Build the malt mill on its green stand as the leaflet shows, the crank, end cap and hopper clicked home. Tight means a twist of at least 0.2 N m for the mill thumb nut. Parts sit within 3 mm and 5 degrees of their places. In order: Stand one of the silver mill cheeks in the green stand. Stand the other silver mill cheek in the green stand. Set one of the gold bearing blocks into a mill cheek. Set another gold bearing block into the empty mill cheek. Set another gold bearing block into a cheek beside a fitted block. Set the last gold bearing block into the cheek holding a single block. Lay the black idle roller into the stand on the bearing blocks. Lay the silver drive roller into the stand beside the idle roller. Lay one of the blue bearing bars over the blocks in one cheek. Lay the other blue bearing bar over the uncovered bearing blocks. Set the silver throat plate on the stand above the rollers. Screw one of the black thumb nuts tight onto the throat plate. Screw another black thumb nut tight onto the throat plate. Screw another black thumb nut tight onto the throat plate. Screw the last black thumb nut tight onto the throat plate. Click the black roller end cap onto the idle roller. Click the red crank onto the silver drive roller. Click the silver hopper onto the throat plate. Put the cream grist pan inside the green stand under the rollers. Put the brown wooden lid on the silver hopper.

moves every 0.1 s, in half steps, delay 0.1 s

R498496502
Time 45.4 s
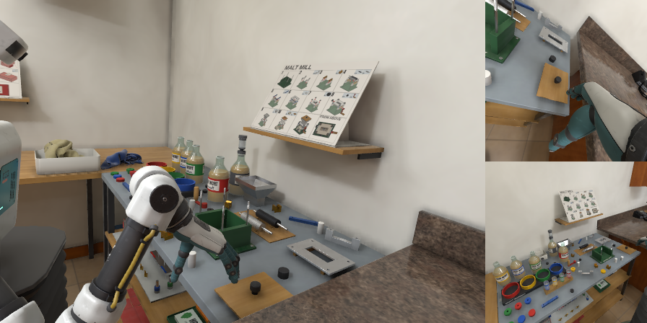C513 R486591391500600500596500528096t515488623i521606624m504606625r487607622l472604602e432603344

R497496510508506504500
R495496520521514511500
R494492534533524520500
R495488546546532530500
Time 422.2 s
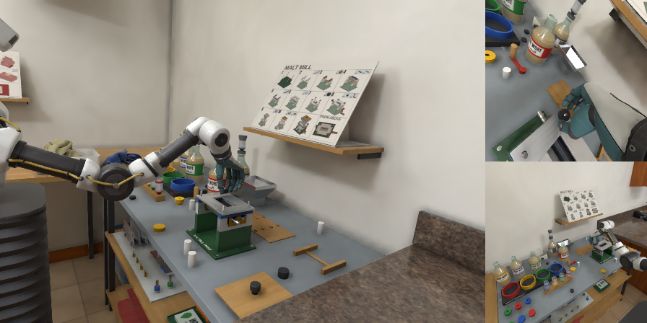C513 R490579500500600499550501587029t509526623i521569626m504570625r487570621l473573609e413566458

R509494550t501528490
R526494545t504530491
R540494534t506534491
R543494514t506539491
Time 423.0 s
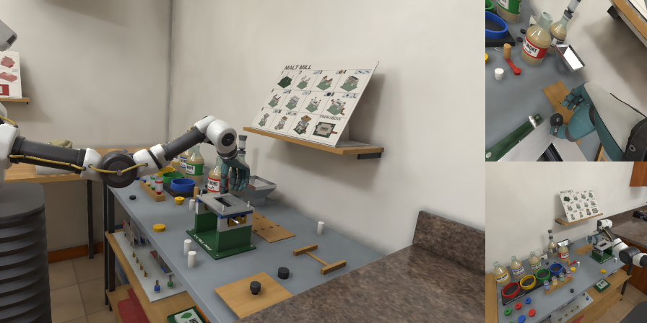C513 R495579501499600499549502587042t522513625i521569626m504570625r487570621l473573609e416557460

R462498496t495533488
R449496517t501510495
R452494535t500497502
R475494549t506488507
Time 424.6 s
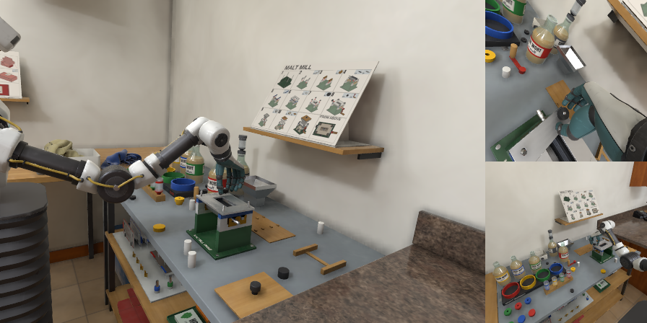C513 R491579499501600500549500587037t515520625i521572626m504572625r487573621l473574609e414567456

hold
Rt501501500
R496496500t501506500i500494500m500495500r500495500l500496500
R496496500500502500500t500506500
Ri500493500m500495500r500495500l500496500
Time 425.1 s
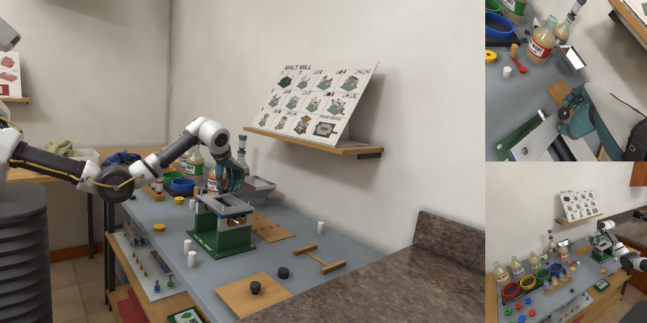C513 R490579499500600500549500587032t515523625i521570626m504570625r487571621l473573609e414567456

R496496500500502500500t500505500i500493500m500495500r500495500l500495500
R496496500500510500500t500505500i500493500m500495500r500495500l500495500
R496496500500522500500t500505500i500499499m500495500r500495500l500495500
R498496500500532500500t500501500i500497499m500499500r500494500l500494500
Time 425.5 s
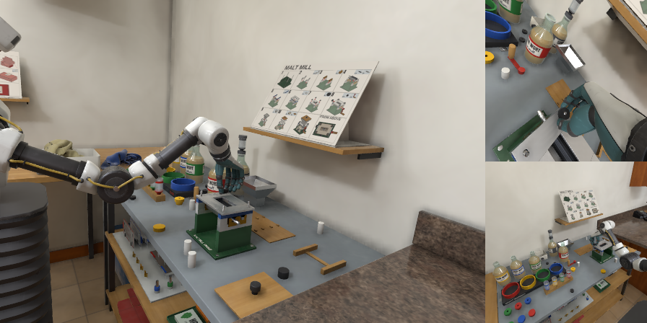C513 R490579499500600500553500585021t515528625i521564627m504564626r487564622l472567609e413568456

R498498500500538500500t502516495i499488496m500496498r500493500l500493500
R498498500500540500500t504529489i499480494m500493497
R496496500500540500500t505531487i499479493m501493497
R498496500500540498500
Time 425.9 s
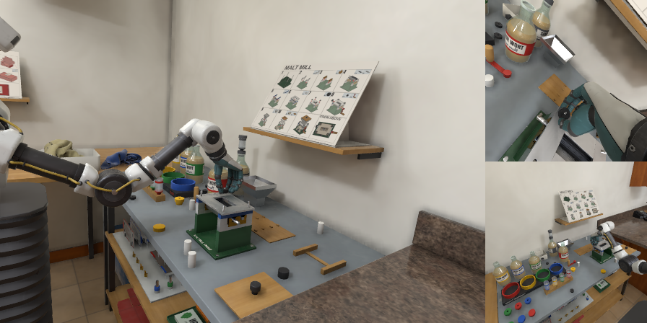C513 R490579499499600500575500566017t512531624i522563626m504563625r487557622l472559609e410572459

R498496500500542498500m501493497
R498496500498542500500t509531487i498479492m500492497
R500496500498540500500t512534484i498477491m500490496
R500496500498540500500t514538481i497476489m500488495
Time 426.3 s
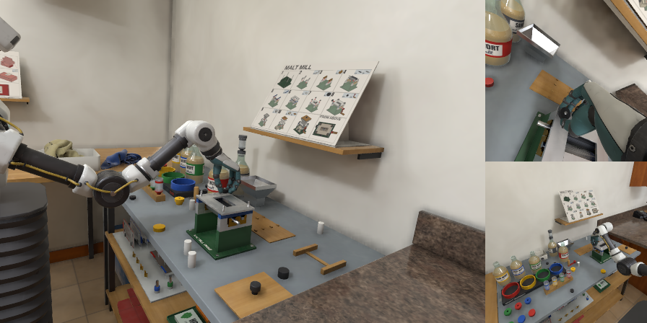C513 R490579499500600500589500546016t508532623i523562626m504563625r487557621l472559609e407573463

R500496500500542500500t515540479i496476489
R500496500500542500500t517539479
R498494496498544500500t520540479
R498494502500536498500i493476489
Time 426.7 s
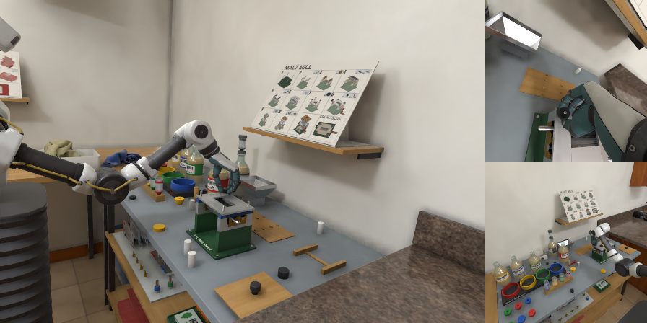C513 R490579498499600501598500520012t508534622i528560625m504560624r487557621l472559609e405573467

R498494504500526498500t519537480i491475488m500492496
R498494504500518500500
R500494502498514500500t522538479i493474487
R500494500498514500500
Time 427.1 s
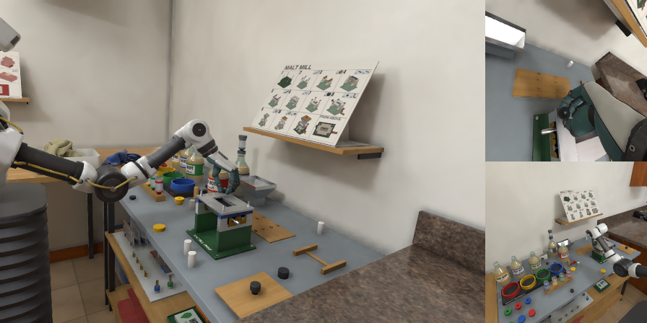C513 R490579499500600500600500502012t504534622i524561625m503561624r487557621l472559609e403572470

R496496500500496500500t525538479i496474488
hold
R498496498500496500500
hold
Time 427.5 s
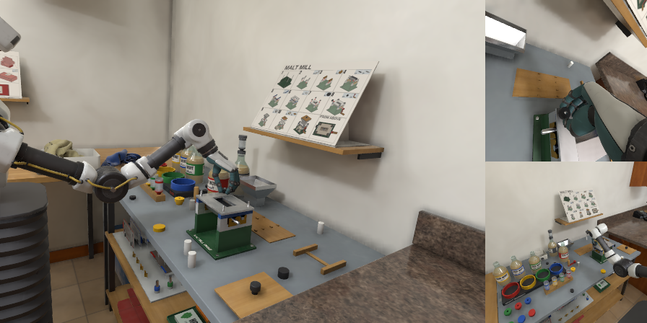C513 R490579499500600501600500505012t504534622i523561626m503561624r487557621l472559609e403572470

hold
R498496500500500500500t516524491i497483494m501495498
R498496500500498500500t503504499i499497499m500499499
R498496500498498500500t500498500i500502500m500502500r500502500l500502500
R498496500498496500500t500496500i500504500m500504500r500504500l500504500
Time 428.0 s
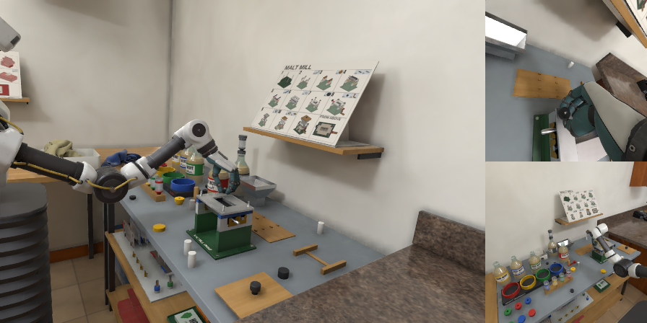C513 R490579499501600501600499506015t503533622i524562626m503562624r487557621l472559609e403573470

Rt503491501i500508500m500508501r500512500l501509500
R496496500500494500500t508487502i498511500m501513501l500513500
R496496500498480500500t510489502i498508499m501507501r500511500l500512500
R498494500498464500500t508495501i498503499
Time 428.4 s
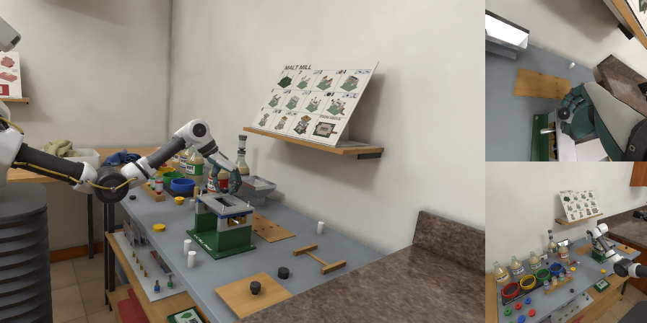C513 R490579499500600500599500513038t510521624i522573626m503573625r487569622l473572610e404573469

R498494500498452500500t504500500r500504500
R498496500500444500500t502502500i499499500
R496496500500442500500
R496496498500440500500
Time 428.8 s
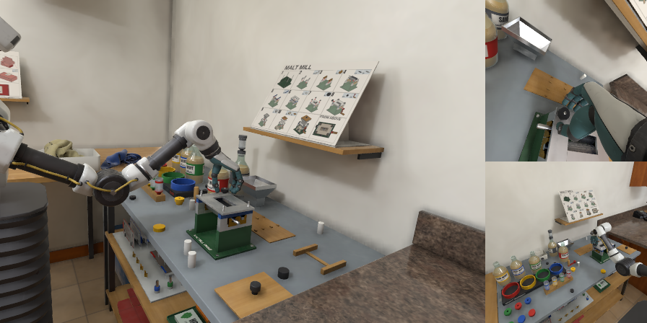C513 R491579499500600499591500542037t514521624i521573625m504573625r487573622l472575610e406573465

R496494500500440500500
R498494500502442500500
R498496500502442500500
R496496500500444500500
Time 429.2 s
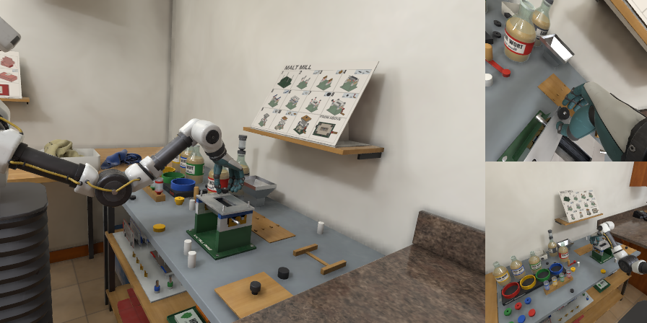C513 R491579499500600500563500578036t514522624i521572625m504573625r487573622l472575610e412570458

R496496500500464500500
hold
R496496500
hold
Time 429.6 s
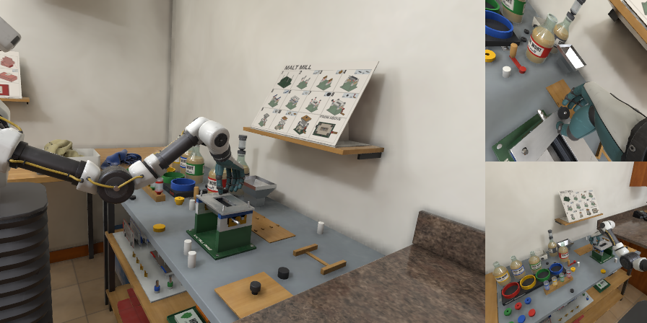C513 R491579499500600499550500587036t514522624i521572625m504573625r487573622l472575610e414567456

hold
Rt501504500i500496500m500495500r500495500l500496500
hold
R496498502i500496500m500495500r500495500l500496500
R496496502502504500500t500503500i500496500m500495500r500495500l500495500
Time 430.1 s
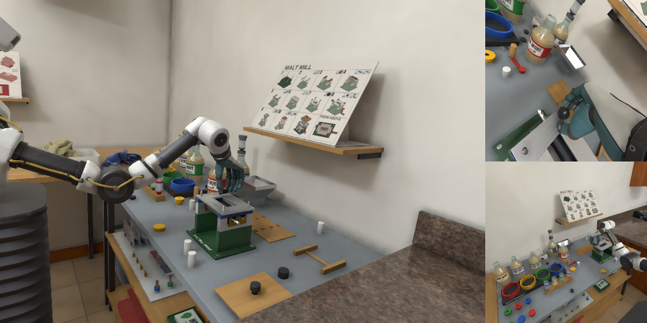C513 R491579499500600500550500587030t515524624i521570625m504569625r487569622l472572610e414567456

R496496502502514500500i500496500m500495500r500495500l500495500
R496496500500528500500t500503500i500496500m500495500r500495500l500495500
R496496500500536500500t500503500i500496500m500495500r500495500l500494500
R496496500500540500500t500503500i500501500m500499500r500495500l500494500
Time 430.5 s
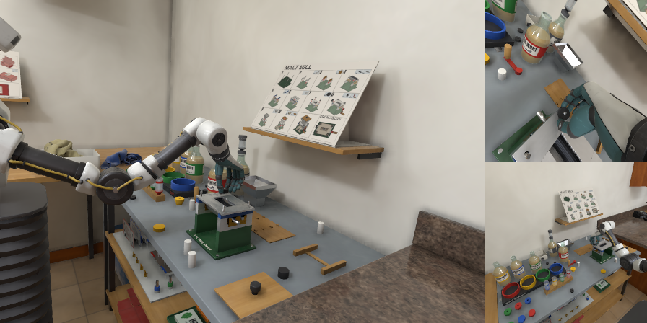C513 R490579499500600500560500580022t515527624i521565625m504563625r487563622l472566610e412570457

R498496500500540500500t500505499i500497499m500498499
R498498500500540500500t503522493i499488496m501494497
R498496500500540500500t505536484i499479492m501489495
R498496502498542500500t507540480i499478491m501488495
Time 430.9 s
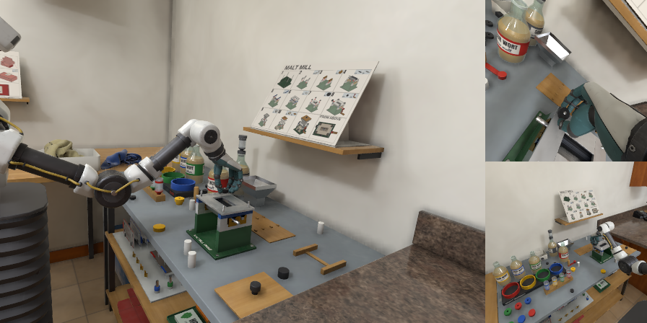C513 R491579499500600501577500563019t514529624i521564625m504562625r487559622l472561610e409572460

R498496502498542500500i499477491m500487494r500499500l500499500
R498496502500540500500t510539480m500486494r500498500l500498500
R498496500500540500500t512539480
R500496500498542500500t514539480
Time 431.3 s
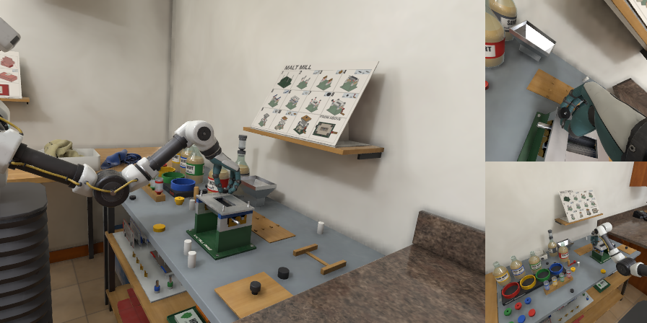C513 R490579499500600501593500537016t508532623i523562625m503562625r487557622l472560610e406573465

R500496500498542500500
R500494500498542498500t516538481i496478491
R500494500500542498500t518538480
R500494498500544500500t520538480
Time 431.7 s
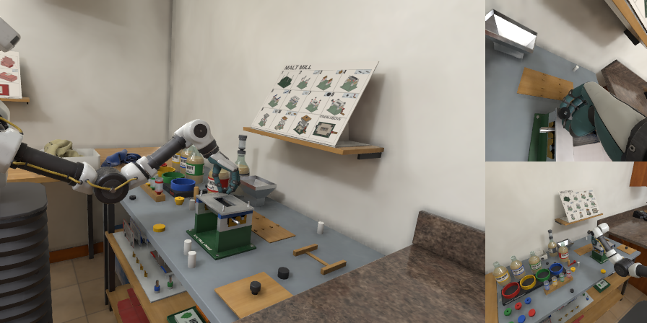C513 R490579499500600500599500514014t505533622i523561625m503561625r487557622l472559610e404572469

R498494496498544500500t524539480
R498494494498544500500
R498494494498544500500t526540479i500479491
R498494494498544500500
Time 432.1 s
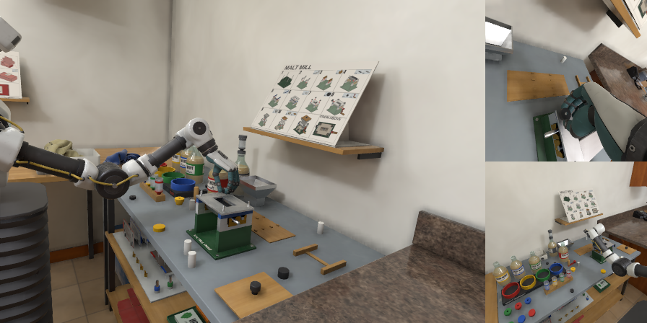C513 R491579500500600501599500486014t502532622i520561625m502562625r487557622l472559610e403570473

R498494494498544500500
R498494496500544500500
R498496494500544502500
R498496492498542500500t520539478i497479491m502484493
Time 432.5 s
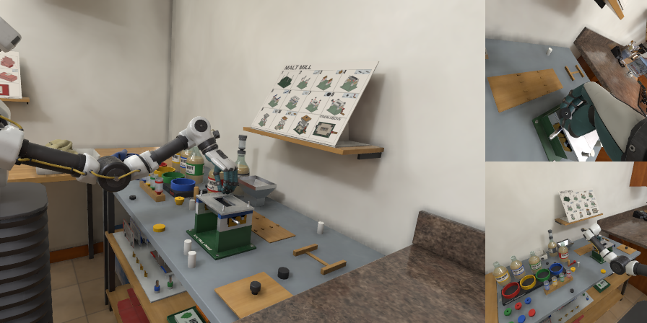C513 R491579500501600501590500457015t509532623i523561625m502564626r487557622l472559610e403563476

R497496490498530500500
hold
hold
hold
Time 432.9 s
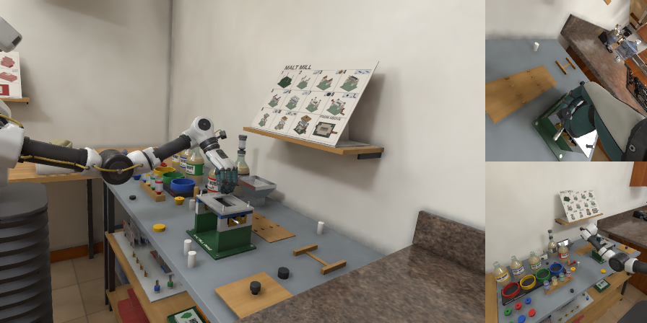C513 R491579500501600500583499444015t508532623i523560625m503564626r487557622l472559610e404561478

R496496496500502500500t512522493i498489496m501491497
R496494500500500500500t499500500i500499500m500499500
R496486500t501500500i500499500m500499500
R496476500t501501500i499500500m500499500
R496466498
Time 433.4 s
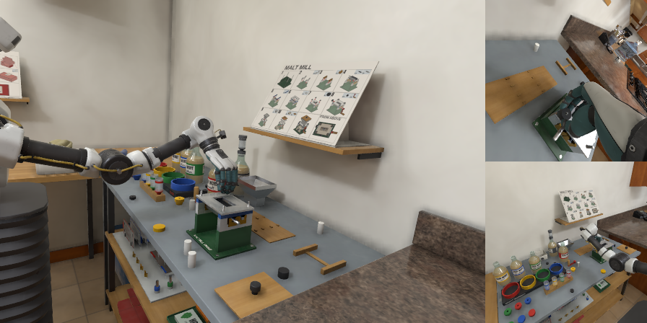C513 R491578500501600500584499445019t507530623i524561625m503566626r487557622l472559610e404560478

R496464500t508503501i498499500m501497499r500501500l500501500
R496478500t508508499i498497499m501496498r500505500l500505500
Rt506508498i499497499
R496498500t502500501i499501501m501498500
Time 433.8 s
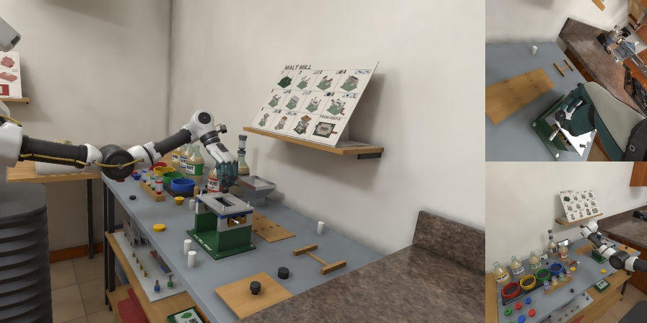C513 R491573500501600500583499444014t513533624i522560625m503563625r487558622l472560610e404557478

Ri500502501
Rt500495502
R496496500500496500500t500486500i500513500m500512500r500511500l500512500
R496496500500488500500t500487500l500510500
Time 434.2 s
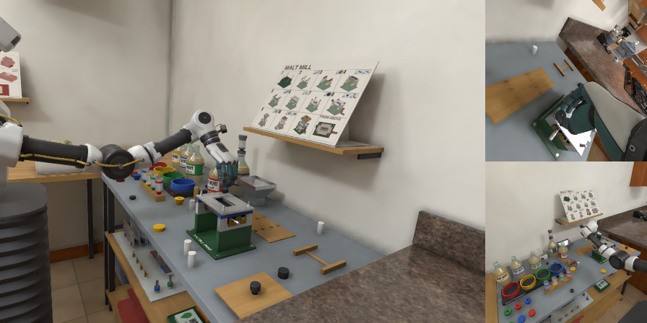C513 R491574500501600500583500445013t515533625i521561625m504561625r487562622l472564610e404557478

R498496500500480500500r500510500l500510499
R498498500500478500500
R498496500500478498500r500502500
R496496500500478498500
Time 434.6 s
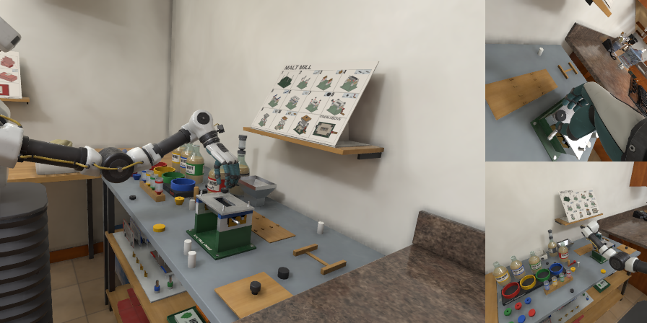C513 R491574500501600501589500455037t515521624i521573626m504573625r487573622l472575609e404561477

R496496498500478500500
R496496498500478500500
R498496498500478500500
R498496500500478500500
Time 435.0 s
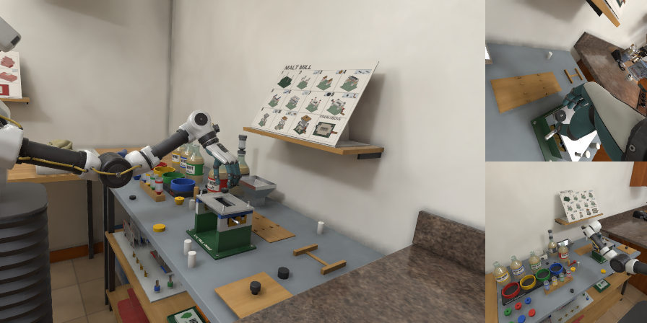C513 R491574500501600501595499469038t515520624i521573626m504573625r487574622l472576609e404564475

R496496500500478500500
R496496500500478500500
R496496500500478500500
R498496500500478500500
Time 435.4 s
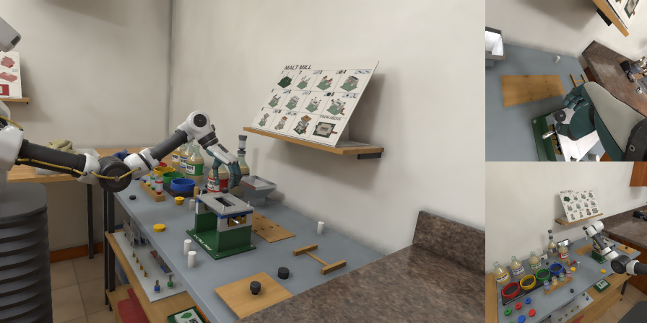C513 R491574500501600501599500484038t515520624i521573626m504573625r487574622l472576609e404566474

R496496500500478500500
R496496498500478500500
R496496498500478500500
R498496500500478500500
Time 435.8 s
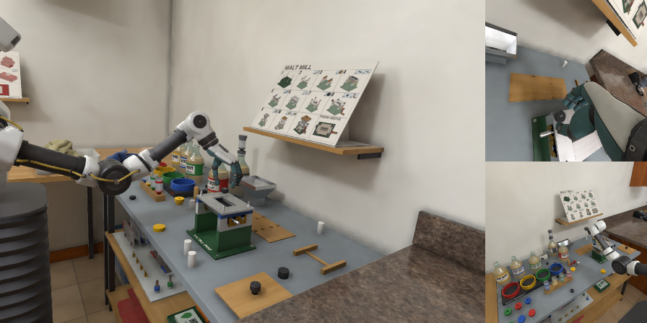C513 R491574500500600500600500499038t515520624i521573626m504573625r487574622l472576609e405568472

R498496500500478498500
R496496500500478498500
R496496500500478500500
R496496500500478500500
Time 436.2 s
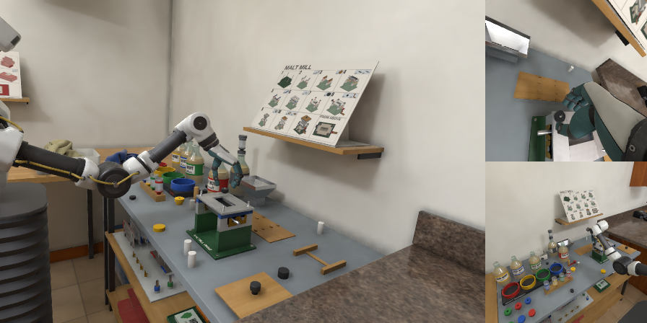C513 R491574500501600500599499514038t515520624i521573626m504573625r487574622l472576609e405569469

R498496500500478500500
R498496498500478500500
R498496498500478500500
R496496498500478500500
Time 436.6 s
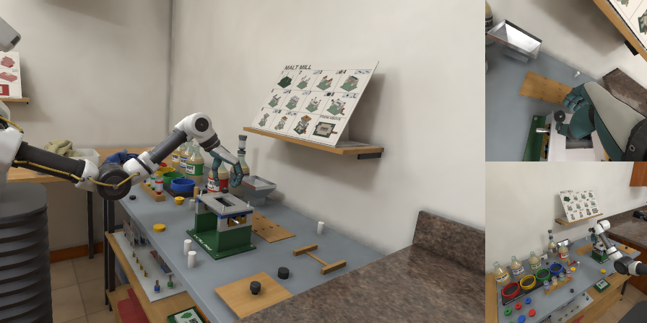C513 R491574499500600500596500529038t515520624i521573626m504573625r487574622l472576609e407570467

R496496500500478500500
R496496500500480500500
R498496500500480500500
R496496500500478500500
